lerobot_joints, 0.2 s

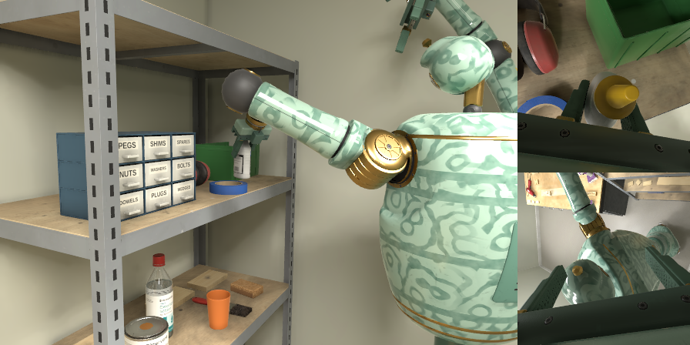R joints 147 5 -75 50 -70 138 -30, 206 35 868, -31 49 -81, 81 -31 -50, 110. L joints -34 122 43 104 -117 76 37, 520 394 531, 59 18 -78, 28 -96 0, 40. Torso joints 622. Camera -659 724 629, 94 -31 -13, -31 -95 2
{"right_j1.pos": 146.8, "right_j2.pos": 5.3, "right_j3.pos": -75.0, "right_j4.pos": 49.9, "right_j5.pos": -70.4, "right_j6.pos": 138.2, "right_j7.pos": -29.6, "right_grip.pos": 100, "left_j1.pos": -33.8, "left_j2.pos": 122.0, "left_j3.pos": 42.9, "left_j4.pos": 104.5, "left_j5.pos": -117.5, "left_j6.pos": 76.4, "left_j7.pos": 37.1, "left_grip.pos": 36, "t1.pos": 622.4}

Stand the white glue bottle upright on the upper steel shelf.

{"right_j1.pos": 146.8, "right_j2.pos": 5.3, "right_j3.pos": -75.0, "right_j4.pos": 49.9, "right_j5.pos": -70.4, "right_j6.pos": 138.2, "right_j7.pos": -29.6, "right_grip.pos": 100, "left_j1.pos": -34.5, "left_j2.pos": 121.5, "left_j3.pos": 42.5, "left_j4.pos": 105.3, "left_j5.pos": -118.4, "left_j6.pos": 75.5, "left_j7.pos": 38.4, "left_grip.pos": 32, "t1.pos": 622.4}
